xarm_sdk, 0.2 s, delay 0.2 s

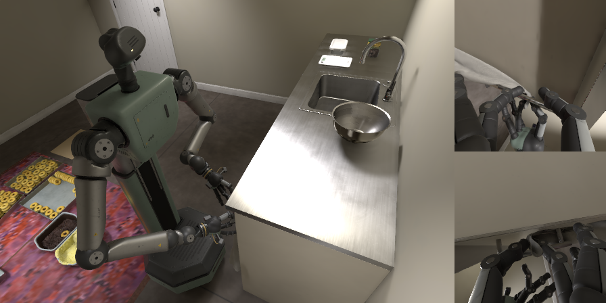R 443 -14 767, 54 80 -26, -14 -21 -97, 0, tips 0 -10 143, 23 78 145, 0 3 148, -23 78 145. L 390 78 799, 88 -16 -45, 45 -7 89, 25, tips 0 23 146, 23 -102 129, 0 -19 146, -23 -102 130. Camera 788 -583 1795, -38 63 -67, 89 45 -8
right.set_servo_cartesian([442.7, -13.5, 767.0, -104.8, 0.0, -33.7])
right.set_gripper_position(0)
right.move_thumb(0.0, -10.4, 143.2)
right.move_index(23.0, 77.6, 145.1)
right.move_middle(0.0, 3.5, 147.8)
right.move_ring(-23.0, 77.6, 145.3)
left.set_servo_cartesian([390.3, 77.8, 799.2, 117.1, 0.6, 79.7])
left.set_gripper_position(166)
left.move_thumb(0.0, 23.1, 145.8)
left.move_index(23.0, -102.5, 129.1)
left.move_middle(0.0, -19.1, 146.5)
left.move_ring(-23.0, -102.2, 129.7)

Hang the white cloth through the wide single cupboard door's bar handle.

right.set_servo_cartesian([436.4, -75.6, 764.5, -105.4, 0.1, -34.2])
right.move_thumb(0.0, 25.5, 118.0)
right.move_index(23.0, 77.2, 145.9)
right.move_middle(0.0, -49.0, 93.7)
right.move_ring(-23.0, 77.7, 145.2)
left.set_servo_cartesian([335.3, 140.8, 824.7, 119.4, 0.6, 68.9])
left.set_gripper_position(152)
left.move_thumb(0.0, 20.5, 145.2)
left.move_index(23.0, -102.8, 128.9)
left.move_middle(0.0, -19.1, 147.2)
left.move_ring(-23.0, -102.5, 129.4)
